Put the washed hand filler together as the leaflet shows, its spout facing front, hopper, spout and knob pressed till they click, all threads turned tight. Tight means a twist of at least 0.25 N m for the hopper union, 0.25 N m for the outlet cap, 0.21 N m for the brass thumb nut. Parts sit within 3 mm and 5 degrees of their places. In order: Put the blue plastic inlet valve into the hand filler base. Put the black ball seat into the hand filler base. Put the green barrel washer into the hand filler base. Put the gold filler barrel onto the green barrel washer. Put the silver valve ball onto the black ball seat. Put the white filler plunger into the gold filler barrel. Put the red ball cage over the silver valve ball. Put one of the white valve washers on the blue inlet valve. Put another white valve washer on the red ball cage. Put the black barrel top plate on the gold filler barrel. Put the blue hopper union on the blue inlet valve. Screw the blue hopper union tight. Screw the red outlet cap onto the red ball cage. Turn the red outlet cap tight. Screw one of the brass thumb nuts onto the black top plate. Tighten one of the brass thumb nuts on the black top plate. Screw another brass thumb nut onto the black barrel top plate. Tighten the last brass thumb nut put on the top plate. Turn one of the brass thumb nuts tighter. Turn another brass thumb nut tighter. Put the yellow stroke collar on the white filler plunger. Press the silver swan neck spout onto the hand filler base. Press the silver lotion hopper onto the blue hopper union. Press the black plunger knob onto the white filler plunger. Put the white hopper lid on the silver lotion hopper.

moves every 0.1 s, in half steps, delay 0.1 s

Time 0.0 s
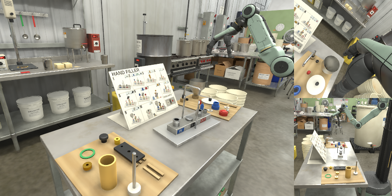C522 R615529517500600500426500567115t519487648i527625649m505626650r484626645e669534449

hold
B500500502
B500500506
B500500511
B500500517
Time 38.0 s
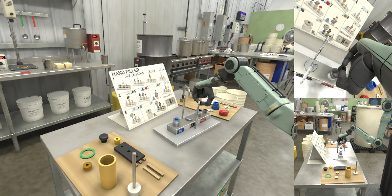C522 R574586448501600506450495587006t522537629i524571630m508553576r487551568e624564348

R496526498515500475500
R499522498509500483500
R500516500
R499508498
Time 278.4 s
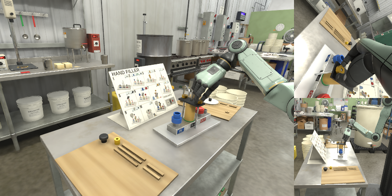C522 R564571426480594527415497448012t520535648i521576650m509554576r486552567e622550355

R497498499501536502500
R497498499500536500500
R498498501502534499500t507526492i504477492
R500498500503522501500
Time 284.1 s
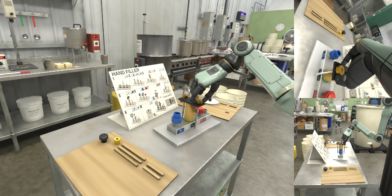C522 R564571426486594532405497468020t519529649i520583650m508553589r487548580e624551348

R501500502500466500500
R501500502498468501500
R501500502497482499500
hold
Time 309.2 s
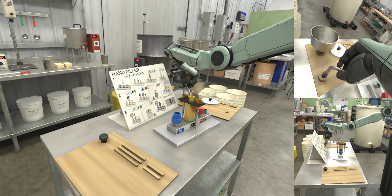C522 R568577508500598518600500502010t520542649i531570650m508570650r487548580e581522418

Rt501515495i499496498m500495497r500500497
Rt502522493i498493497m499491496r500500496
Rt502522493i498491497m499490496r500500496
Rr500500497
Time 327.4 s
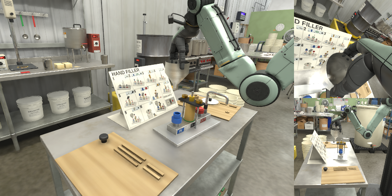C522 R538533438501600503486497599102t519496649i531617650m508617650r487552567e590539372

R504548412497496499500
R505558434
R505560457499498498500t502525502i498485502
R504554479
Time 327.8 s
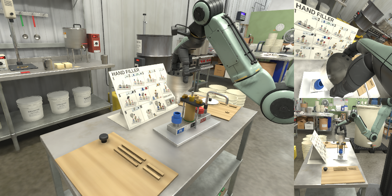C522 R538543421501600503484498599102t519496649i531617650m508617650r487552567e599545358

R501542495
R500524500498500501500
hold
R500498500
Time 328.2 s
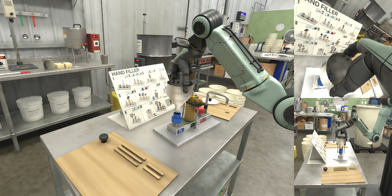C522 R539551420501600502483498599102t520496649i531617650m508617650r487552567e605548354

hold
hold
R500502500
R500506500
R500508500
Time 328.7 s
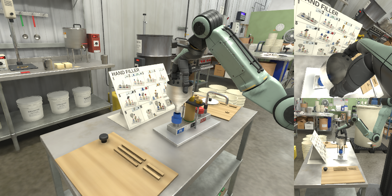C522 R539552420501600502483498599102t520496649i531617650m508617650r487552567e605548354

R500510500
R500510500
R500508500
R500508500
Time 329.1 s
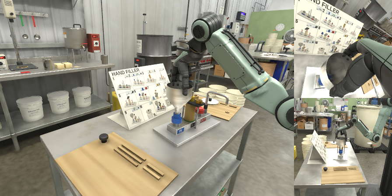C522 R538554420501600502483499599102t520496649i531617650m508617650r487552567e606548353

R500508500t500525502m501488500
R500508500
R500508500
R500508500
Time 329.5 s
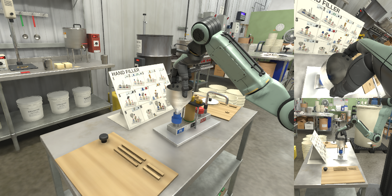C522 R538556420501600502483499599102t519496649i531617650m508617650r487552567e607548352

R500506500
R500504500
hold
hold
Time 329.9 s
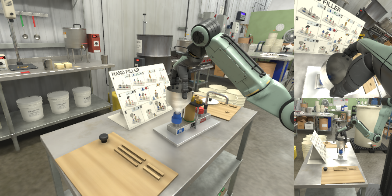C522 R538558420501600502483499599102t519496649i531617650m508617650r487552567e608549352

hold
R503504501
R503510501
R500510500
R500514500
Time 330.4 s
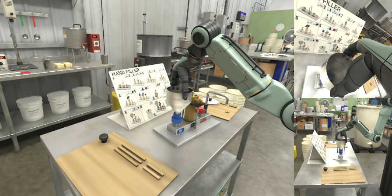C522 R539558420501600502483499599102t519496649i531617650m508617650r487552567e609549352

R498518501
R498520501
R499524498
R500528500
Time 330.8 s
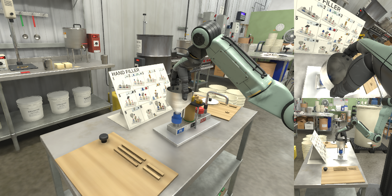C522 R539559420500600502483498599102t519496649i531617650m508617650r487552567e609549351

hold
R500522500
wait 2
R500510500499498498500t501513502i500493501m500494500
R502502499t499500500i500499500m500499500
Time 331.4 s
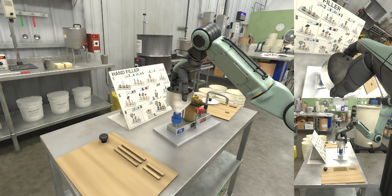C522 R539560420500600503483497599102t519495649i531617650m508617650r487552567e610549351

R501500502t500499500i500501500m500501500
R500502500500500500500
R502500499t499500500i500501500m500501500
Ri500501500m500501500
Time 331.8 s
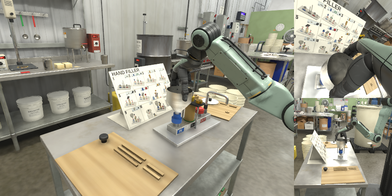C522 R539560420501600503483498598107t519492648i531618650m508618650r487552567e610549351

Rt499496500i500505500m500505500r500500501
Rt500493499i499507499m500508500r500498505
R500494500t501494498m500506500r500499506
R500486500i500501500r500499506
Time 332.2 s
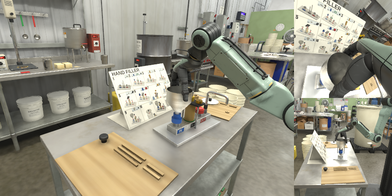C522 R539560420501600503483497598115t519488648i531624649m508623650r487551569e610549351

R500470500t501500500r500499506
R500462500t500501501r500498505
R500474500r500498504
hold
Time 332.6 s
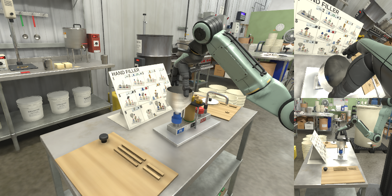C522 R539554420500600503483497598115t520486647i531625649m508626650r487549577e607548352

R500498500
Rr500500501
R500498500t500503501i500496501m500498500
R497484499t500507501i500492501m500495500
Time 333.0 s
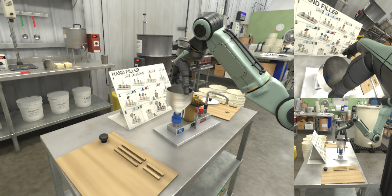C522 R539553420500600503483497598115t520487647i531625649m508626650r487548579e606548353

R491466501t500510501i500490500m500492500
R474454499500496500500t500510500i500490500m500490500
R453454500500492500500t500510500i500491500m500489500
R429472498498486501500t500510500i500490500m500489500
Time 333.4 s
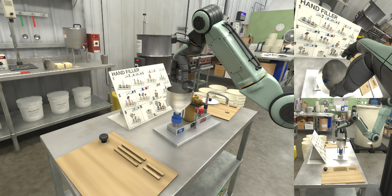C522 R536546420500600503482497598099t520497649i531613650m508617650r487548580e601547356

R411492495498482501500t500510500i500490500m500489500
R406516491500484500500t500511500i500490500m500490500
R411534488500484500500t500511500i500490500m500490500
R417548486498484501500t500510500i500495500m500489500
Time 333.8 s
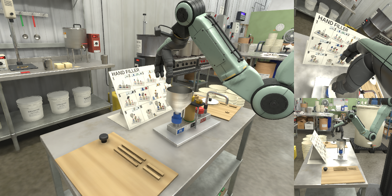C522 R518544419500600502471498596073t520510649i531600650m508603650r487548580e590542359

R421556484499484503500t500503500i500495500m500495500
R424560482499486503500t500502500m500496500
R423560480499486503500i500498500
R424560478499486503500t500509499i500495499m500495499r500500498
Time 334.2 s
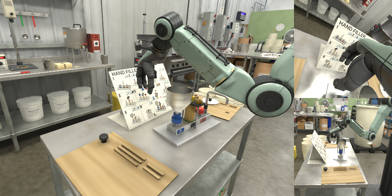C522 R501555415501600501460499592056t520518649i531593650m508594650r487548580e585540358

R426560477499486503500t500501500i500499500m500499500r500501500
R425560475499486503500i500501500r500500501
R425560472499486503500r500500501
R426560469499486503500t500499500m500501500
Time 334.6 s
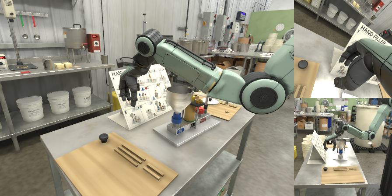C522 R484568410501600500450500587051t520521649i531591650m508591650r487549580e579537358

R428560468501486502500
R430560467502486503500
R434562467500486504500
R450564474499490503500
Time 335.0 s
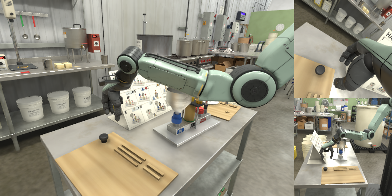C522 R467581403501600500441500581053t520520649i531592650m508592650r487549580e570532357

R468562482499494503500
R485554490499496503500
R495542496
R499522498
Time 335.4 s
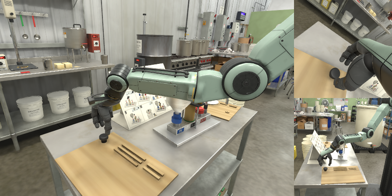C522 R459594399501600500437501577053t520520649i531592650m508592650r487549580e564528356

R502508499
hold
hold
R500514500t500502500i500498500m500498500
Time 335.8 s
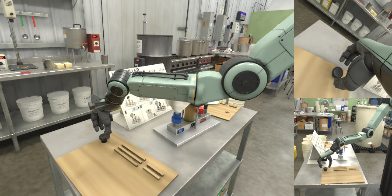C522 R459597398500600500437500577053t520520649i531592650m508592650r487549580e564528356

R502528499t500505500i500495500m500495500
R502528499500498500500t500505500i500495500
R500518500t500505500i500495500m500495500
R500510500t500504500i500495500m500495500
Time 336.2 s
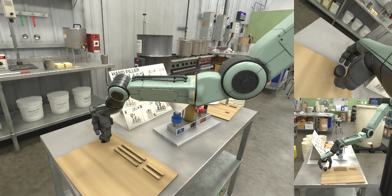C522 R459602398500600500436500577045t520524649i531588650m508588650r487549580e564528357

Rt500504500i500495500m500495500
R502500499t500504500i500495500m500495500
Rt500504500i500495500m500495500
Rt499504500i500495500m500495500
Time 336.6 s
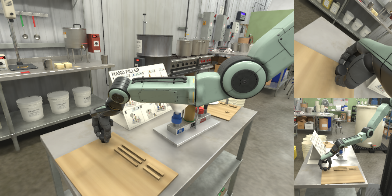C522 R459603398500600500436500577034t520529649i531582650m508582650r487549580e564527357

Rt499500500i500499500m500499500
Rt500509498i499497499m500497499r500500498
Rt502518495i499493498m500493497r500500496
Rt502524493i499490497m500490496
